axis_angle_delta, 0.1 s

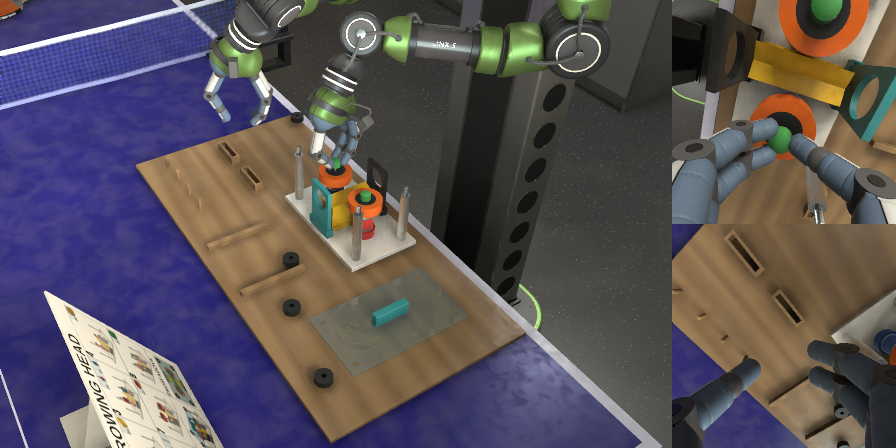R 482 -89 179, 0 0 -100, -83 56 0, 37, tips 0 -27 145, 12 27 146, -12 27 146. L 367 54 125, -7 -2 -100, 98 21 -7, 8, tips 0 12 144, 12 -13 146, -12 -13 146. Base. Camera 948 938 901, -42 -62 -66, -84 54 2

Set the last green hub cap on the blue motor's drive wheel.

right position: 0.0 0.0 0.0; gripper: 3.7; thumb: 0.0 0.0 0.0; index: 0.0 0.1 0.0; middle: 0.0 0.1 0.0
left position: 0.0 0.0 -0.5; gripper: 0.0; thumb: 0.0 -1.3 -0.6; index: 0.0 1.3 -0.6; middle: 0.0 1.1 -0.5
